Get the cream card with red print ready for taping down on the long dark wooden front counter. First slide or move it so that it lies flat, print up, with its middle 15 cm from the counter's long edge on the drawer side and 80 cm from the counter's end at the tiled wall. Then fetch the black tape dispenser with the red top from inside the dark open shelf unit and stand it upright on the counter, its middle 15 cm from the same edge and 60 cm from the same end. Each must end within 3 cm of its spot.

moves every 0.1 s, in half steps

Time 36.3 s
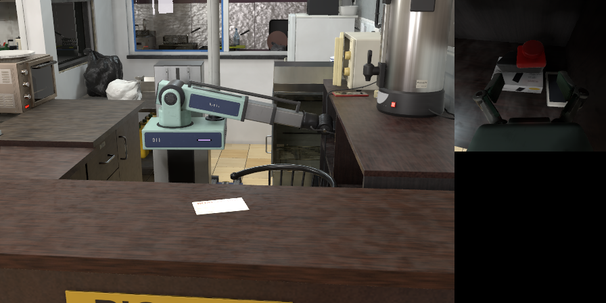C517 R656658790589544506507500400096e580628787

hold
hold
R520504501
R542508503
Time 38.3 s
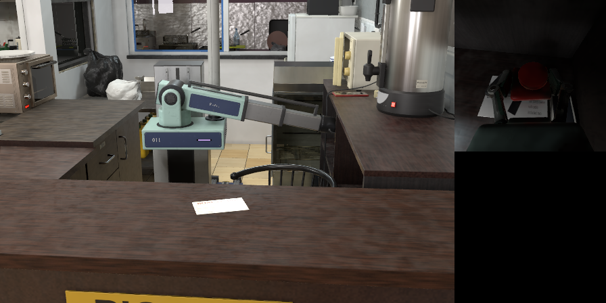C517 R676661791590543506507500400069e600632789

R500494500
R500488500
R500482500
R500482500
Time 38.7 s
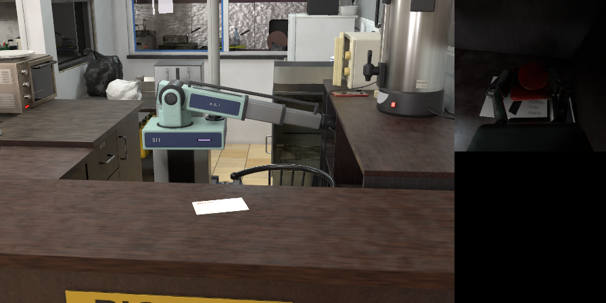C517 R676659791590544506507500400069e600630789

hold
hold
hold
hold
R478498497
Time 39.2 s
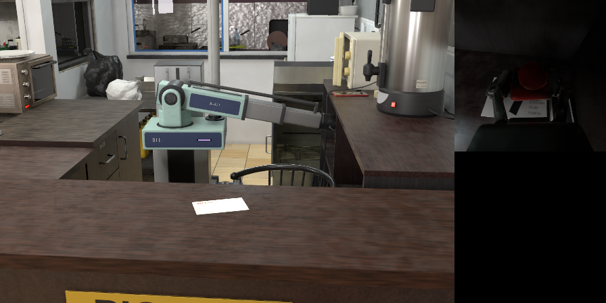C517 R676659791590544506507500400069e600629789

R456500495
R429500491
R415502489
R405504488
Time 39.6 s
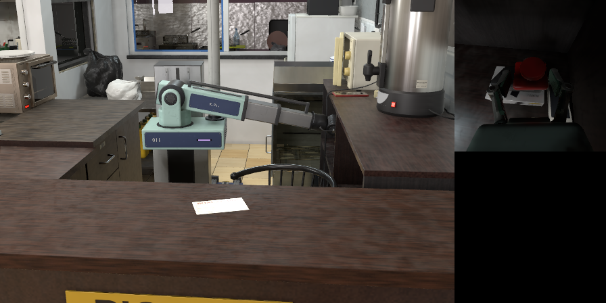C517 R664659790590544506507500400071e590629788

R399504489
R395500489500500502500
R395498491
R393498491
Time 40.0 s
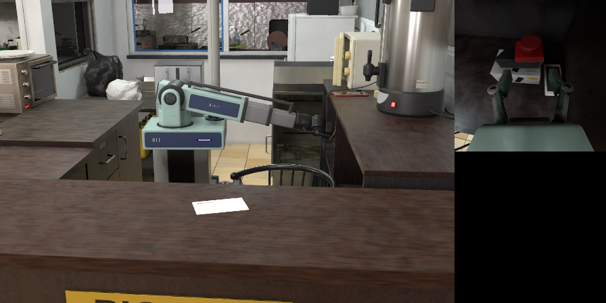C517 R645659788590544506507500400063e572629786

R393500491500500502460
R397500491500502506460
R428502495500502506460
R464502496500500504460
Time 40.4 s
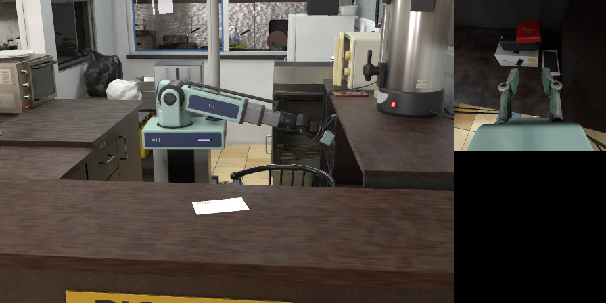C517 R630659787589546506506501400032e556627786

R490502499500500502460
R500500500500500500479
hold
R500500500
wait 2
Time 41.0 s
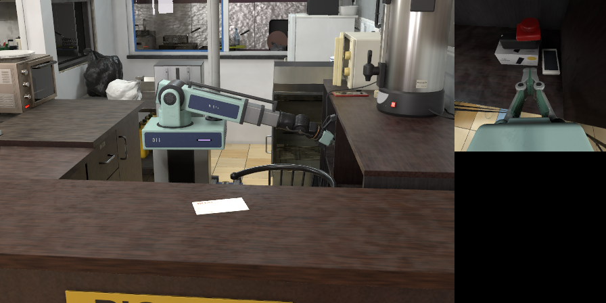C517 R629659787588546506506501400000e555627785

R516500503500500498540
R534500506500500498540
R551500511500498498540
R559498510500498496540
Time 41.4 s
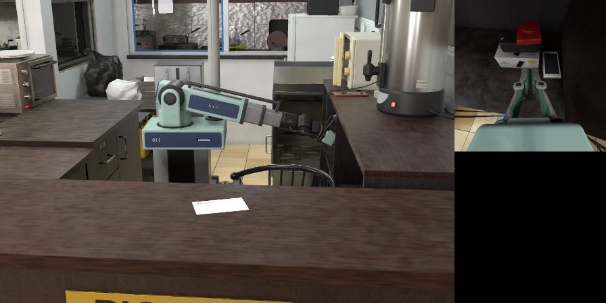C517 R634659787589546506507500400014e559627786

R561498510500498496540
R565500510500500498540
R575504509500500498540
R585506509500500500531
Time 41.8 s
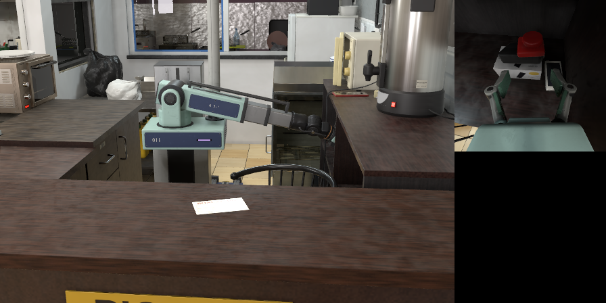C517 R645659789590544506507500400088e570628787

R593508508
R593508508
R585508507
R572508505
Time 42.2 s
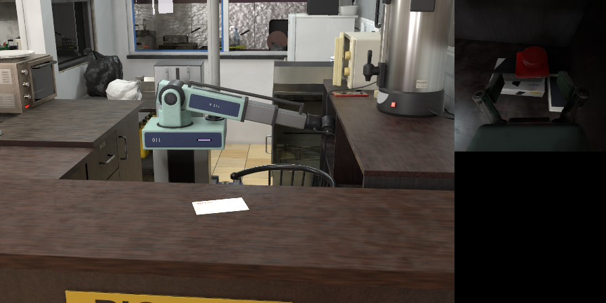C517 R661660790589544507507500400096e586630788

R556508504
R540506503
R522504501
hold
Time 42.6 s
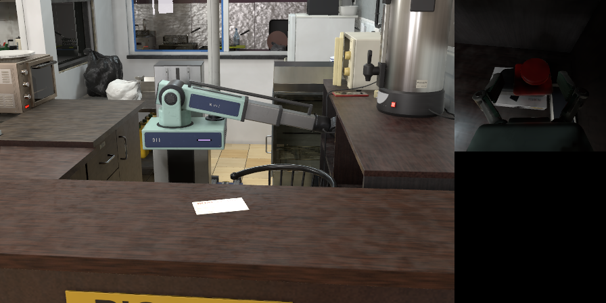C517 R669661791589544507507500400096e594631788

R502500500
R500500500500500498460
R500500500500500498460
R500500500500500500460
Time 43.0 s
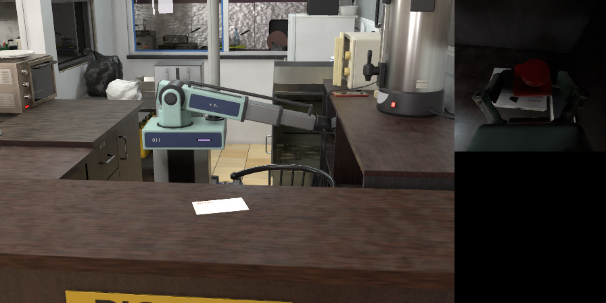C517 R669662791590544506507500400094e594632788

R500500500500500500460
R500500500500500500460
R500502500500500500490
R500498500500500502490
